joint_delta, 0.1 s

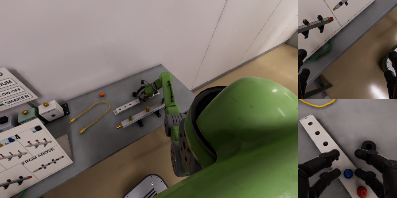R joints 34 4 46 45 77 -107 44, 588 -335 51, 46 51 -72, 74 -68 -1, 23, tips 18 -20 147, 18 20 147, -18 20 146, -18 -20 147. L joints 67 -30 69 71 100 -147 46, 347 431 109, 50 -35 -79, -73 -66 -18, 126, tips 18 74 147, 18 -74 147, -18 -74 147, -18 74 147. Torso joints 787. Base. Head -37 52. Camera 93 -46 746, 49 -37 -79, -60 -80 0

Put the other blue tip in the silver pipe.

R500500488501490518483499t500500500i500500500m500500500r500500499 L500500500500499500500500 B500500500
